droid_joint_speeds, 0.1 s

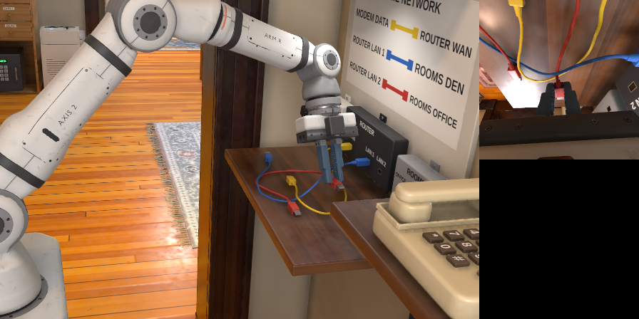R joints -8 36 75 -28 74 105, 680 -1 921, 1 -47 -88, 100 3 0, 14. Torso joints 342. Camera 154 -910 1370, 32 87 -38, 94 -32 5

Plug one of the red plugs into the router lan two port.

[0.00, -0.17, 0.24, -0.03, -0.42, -0.67, 1.00, 0.000]
